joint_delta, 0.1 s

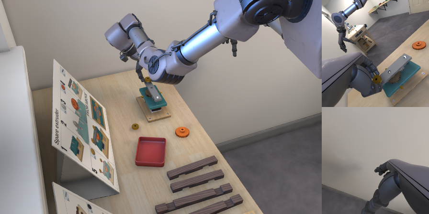R joints 30 -15 62 161 56 -171, 636 -9 973, 0 0 -100, 100 0 0, 96, tips 15 -12 123, 26 105 124, 5 106 125, -16 106 122, -40 102 103. L joints 25 28 67 63 -99 -95, 480 397 965, 0 -1 -100, -2 100 -1, 22, tips 15 -27 124, 22 -64 126, 5 -64 126, -11 -40 66, -27 -38 60. Torso joints 719. Base. Camera -570 559 1720, 75 -15 -65, -20 -98 0

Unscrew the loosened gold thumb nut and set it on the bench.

L404538620538645718482t502481494i499508497m500508496r500500497l500500497 B500500500
